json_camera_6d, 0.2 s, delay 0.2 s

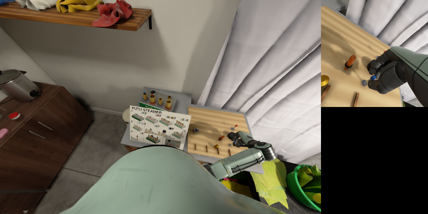R 547 260 806, -2 59 80, 37 -74 56, 13, tips 19 40 149, 31 73 150, 8 72 150, -13 48 79. Base. Camera 1648, 2 -60 -80
{"arm": {"position": [0.547, 0.260, 0.806], "rotation": [-0.928, -0.308, 0.209, 0.372, -0.743, 0.557], "gripper": 0.013, "thumb": [0.019, 0.040, 0.149], "index": [0.031, 0.073, 0.150], "middle": [0.008, 0.072, 0.150], "ring": [-0.013, 0.048, 0.079]}, "base": [0.000, 0.000, 0.000]}

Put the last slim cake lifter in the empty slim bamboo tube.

{"arm": {"position": [0.547, 0.260, 0.806], "rotation": [-0.928, -0.308, 0.209, 0.372, -0.743, 0.557], "gripper": 0.000, "thumb": [0.020, 0.048, 0.149], "index": [0.031, 0.066, 0.150], "middle": [0.008, 0.063, 0.150], "ring": [-0.014, 0.049, 0.079]}, "base": [0.000, 0.000, 0.000]}
